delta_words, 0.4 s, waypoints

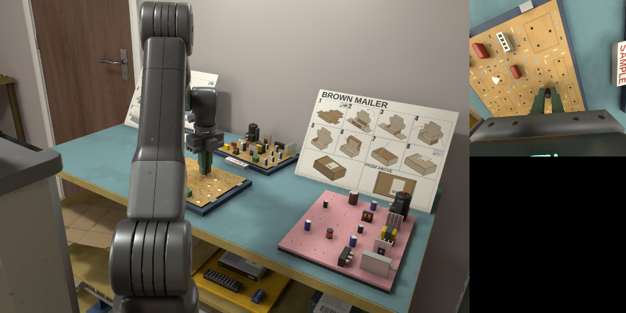R -76 523 1070, 0 100 0, 78 0 62, 12. Base. Camera 568, 1 41 91, 100 -3 0

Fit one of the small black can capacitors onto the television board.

R down 21 near 2 tipaway 0 close 4 B500500500
